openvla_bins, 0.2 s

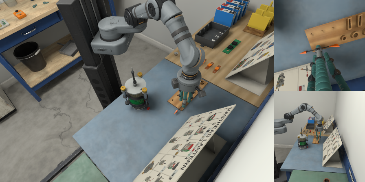R 242 52 912, 11 61 78, 31 -77 56, 31. Base. Camera 1667, -12 -61 -78

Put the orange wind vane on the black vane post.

128 128 128 128 128 128 62 128 128 128
